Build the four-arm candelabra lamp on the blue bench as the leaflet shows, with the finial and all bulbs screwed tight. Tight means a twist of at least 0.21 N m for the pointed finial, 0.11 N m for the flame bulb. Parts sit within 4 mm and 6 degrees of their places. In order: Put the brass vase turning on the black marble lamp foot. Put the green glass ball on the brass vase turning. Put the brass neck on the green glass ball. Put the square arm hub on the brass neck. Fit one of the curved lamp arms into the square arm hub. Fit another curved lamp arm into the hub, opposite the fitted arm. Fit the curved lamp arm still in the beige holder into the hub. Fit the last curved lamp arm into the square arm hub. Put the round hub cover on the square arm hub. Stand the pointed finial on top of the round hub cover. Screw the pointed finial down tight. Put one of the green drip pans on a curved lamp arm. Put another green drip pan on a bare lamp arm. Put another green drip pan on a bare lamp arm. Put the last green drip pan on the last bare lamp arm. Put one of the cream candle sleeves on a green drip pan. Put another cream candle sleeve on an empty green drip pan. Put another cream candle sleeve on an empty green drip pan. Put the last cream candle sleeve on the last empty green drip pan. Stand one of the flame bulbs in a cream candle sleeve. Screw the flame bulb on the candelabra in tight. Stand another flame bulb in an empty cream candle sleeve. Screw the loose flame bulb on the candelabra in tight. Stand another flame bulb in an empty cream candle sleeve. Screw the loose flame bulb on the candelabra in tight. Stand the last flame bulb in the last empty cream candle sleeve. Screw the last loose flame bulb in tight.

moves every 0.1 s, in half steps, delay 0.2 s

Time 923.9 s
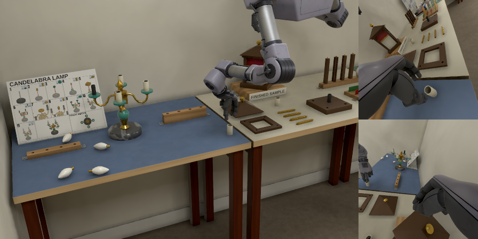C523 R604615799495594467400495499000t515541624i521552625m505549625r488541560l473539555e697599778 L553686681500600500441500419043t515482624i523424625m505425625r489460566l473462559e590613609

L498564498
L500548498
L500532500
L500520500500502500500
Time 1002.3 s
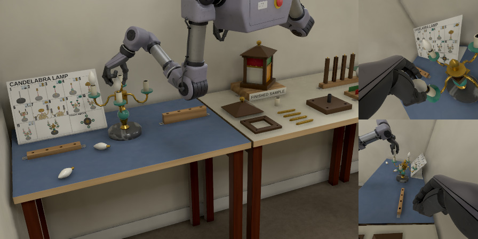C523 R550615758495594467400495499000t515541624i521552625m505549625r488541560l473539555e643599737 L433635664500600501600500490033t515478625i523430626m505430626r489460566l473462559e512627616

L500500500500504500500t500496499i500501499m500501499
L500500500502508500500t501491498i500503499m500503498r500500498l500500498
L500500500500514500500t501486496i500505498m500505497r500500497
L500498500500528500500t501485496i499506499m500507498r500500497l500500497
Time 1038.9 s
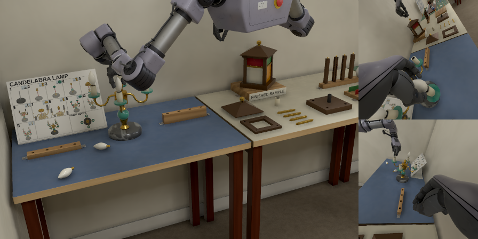C523 R550615758495594467400495499000t515541624i521552625m505549625r488541560l473539555e643599737 L434636664500600500439500420039t515480624i523427625m505426625r489460565l473463559e467603585

L514468499500496496500t500505500i501494500m500495500
L530446498500490494500m500495500
L555460490497480488500
L577500478499472482500
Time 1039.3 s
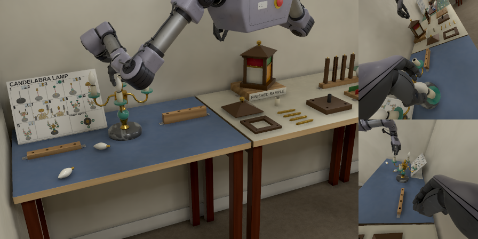C523 R550615758495594467400495499000t515541624i521552625m505549625r488541560l473539555e643599737 L437630664501600500442501418047t515484624i523422625m505422625r489460566l473463559e465599581

L582534466498468480500
L565554455498468480500
L550570450500468480500
L536578445500468480500
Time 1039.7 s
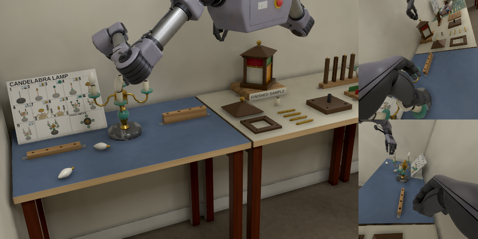C523 R550615758495594467400495499000t515541624i521552625m505549625r488541560l473539555e643599737 L452635657514599500461505408049t515485624i523421625m505421625r489460566l473463559e467587562

L522584442499466482500
L512586443499468482500
L504588444499468482500
L496588444499468482500
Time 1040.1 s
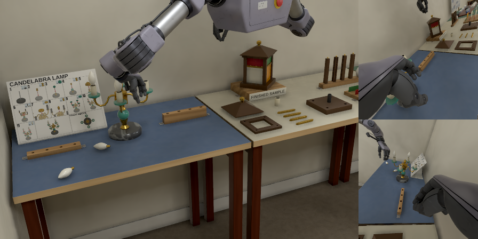C523 R550615758495594467400495500000t515541624i521552625m505549625r488541560l473539555e643599737 L458652646527596504485508402049t515485624i523421625m505421625r489460566l473463559e471578552

L488586445499468482500
L480586443499468482500
L470584446499468482500
L460580449497470482500
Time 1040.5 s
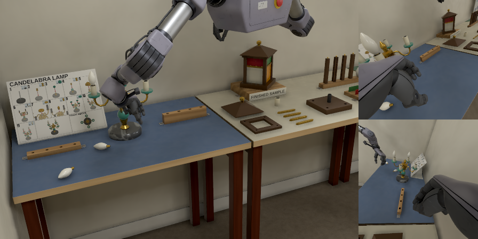C523 R550615758495594467400495499000t515541624i521552625m505549625r488541560l473539555e643599737 L457670634538592511509508401049t515485624i523421625m505421625r489460566l473463559e479585550

L446572454497470484500
L434566457497468482500
L419548466497468482500
L416532476497470484500
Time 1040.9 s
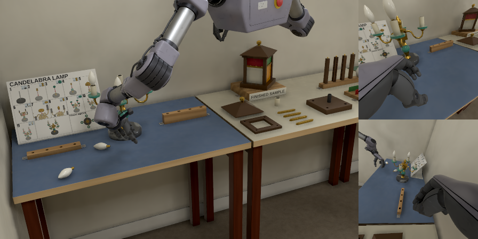C523 R550615758495594467400495499000t515541624i521552625m505549625r488541560l473539555e643599737 L447685624547586520533504406049t515485624i523421625m505421625r489460566l473463559e482595557

L443516486497482490500
L479506494
hold
L500500500500498502500
